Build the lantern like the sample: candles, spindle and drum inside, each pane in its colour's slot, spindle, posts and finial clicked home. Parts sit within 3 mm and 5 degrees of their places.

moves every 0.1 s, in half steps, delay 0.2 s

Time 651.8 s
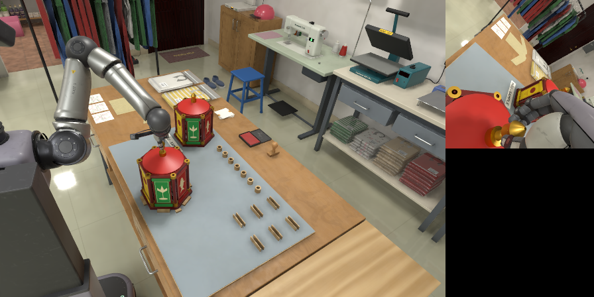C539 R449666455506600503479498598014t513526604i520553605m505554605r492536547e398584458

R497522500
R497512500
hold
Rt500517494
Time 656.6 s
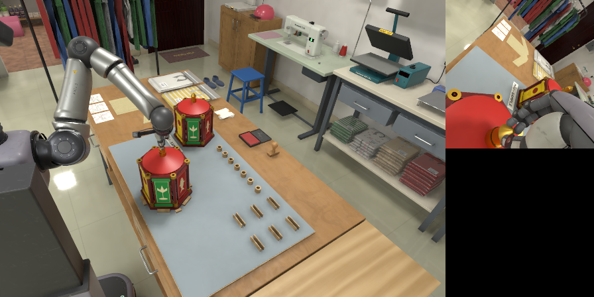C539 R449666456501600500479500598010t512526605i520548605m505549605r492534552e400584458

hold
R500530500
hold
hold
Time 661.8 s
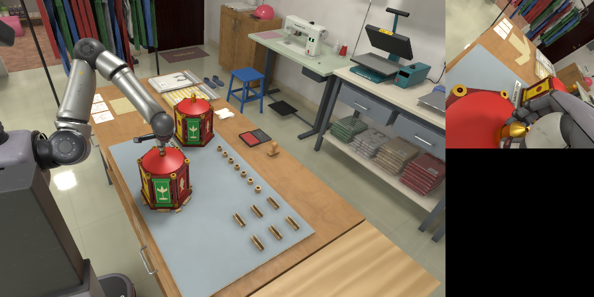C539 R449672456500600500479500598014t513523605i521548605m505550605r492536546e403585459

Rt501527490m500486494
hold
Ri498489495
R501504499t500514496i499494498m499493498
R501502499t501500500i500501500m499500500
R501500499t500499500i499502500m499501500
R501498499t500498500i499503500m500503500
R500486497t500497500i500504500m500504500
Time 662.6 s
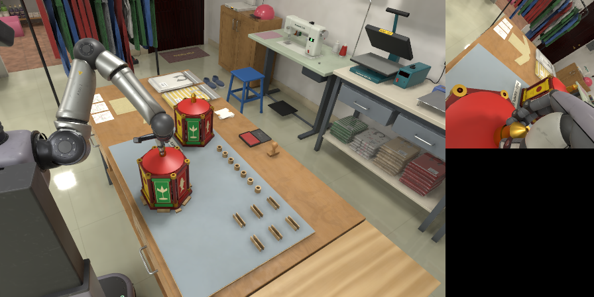C539 R449672456500600500479500598015t512522605i521548606m505550604r492536546e403585459

R499468499t500494499i500510499m500508500r500499502
R497438500t500494499i500513499m500509500r500499504
R497408500t500497499m500506500r500499504
R496394498i500504500r500499505
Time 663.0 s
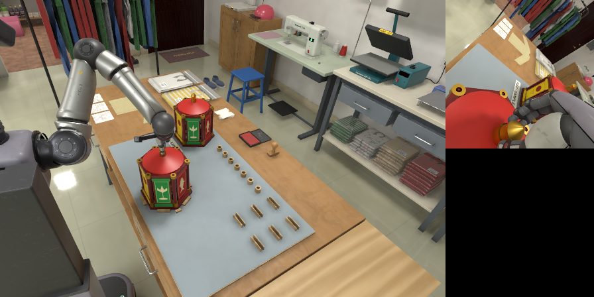C539 R450670456500600500479500598024t512519605i520554606m505555604r492536547e402585459

R496402498t500501500m500501501r500499504
R497426500t500501500i500498501r500499504
R499458499r500499503
Ri500499500
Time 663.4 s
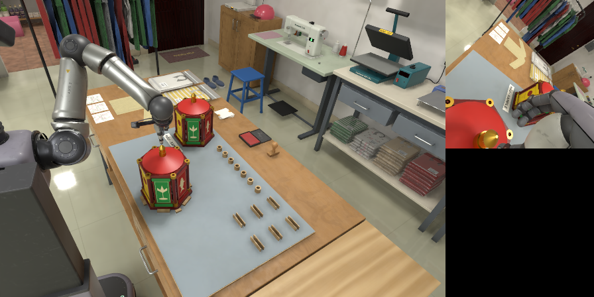C539 R449655456500600500479500598034t512516604i520563605m505561605r492535552e394582456

hold
hold
R497498500
hold
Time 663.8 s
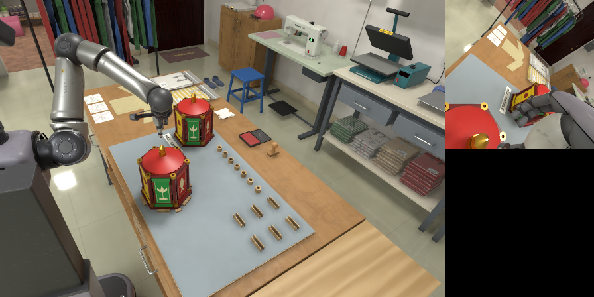C539 R449650456500600500479500598033t512516605i520562605m505562606r492534555e392581455

hold
hold
hold
hold
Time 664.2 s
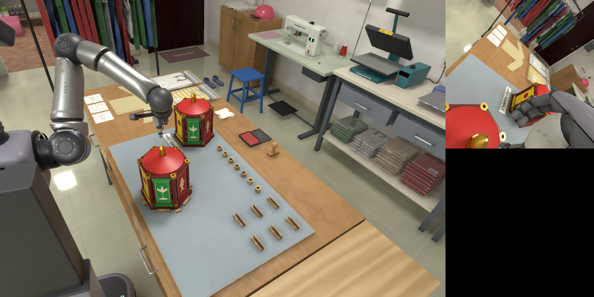C539 R449650456500600500479500598033t512516605i520562605m505562606r492534555e392581455

hold
hold
hold
hold
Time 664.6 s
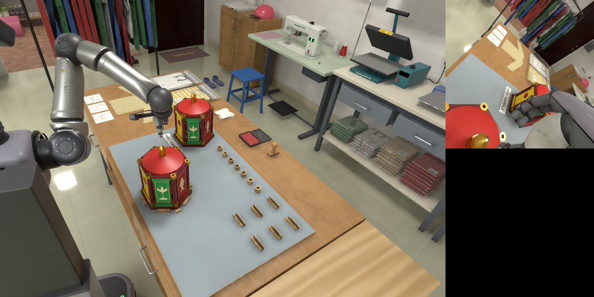C539 R449650456500600500479500598033t512516605i520562605m505562606r492534555e392581455

done
